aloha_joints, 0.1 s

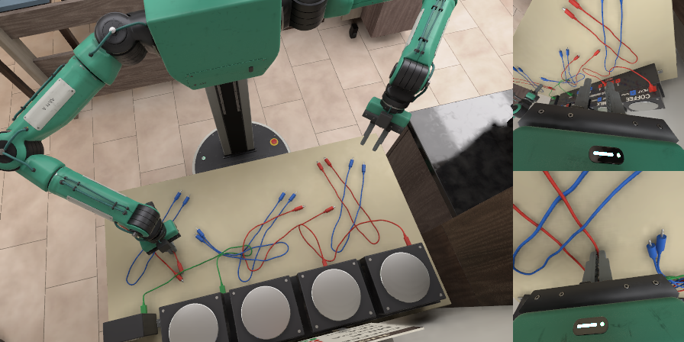R joints 63 59 -94 108 57 -57 40, 534 -304 20, 23 8 -97, -31 95 0, 3. L joints 82 94 -88 134 91 -56 -7, 431 353 260, 34 -36 -86, 72 69 -1, 26. Torso joints 757. Base. Camera 801 -32 1098, -40 5 -91, 23 97 -4
[1.437, 1.645, -1.529, 2.342, 1.582, -0.975, -0.126, 0.24, 1.098, 1.038, -1.647, 1.888, 1.002, -0.999, 0.693, 0.03, 0.757, 0.000, 0.000, 0.000]

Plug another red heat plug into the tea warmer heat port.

[1.437, 1.644, -1.529, 2.341, 1.581, -0.975, -0.126, 0.24, 1.070, 1.045, -1.643, 1.947, 0.938, -1.029, 0.814, 0.00, 0.757, 0.000, 0.000, 0.000]
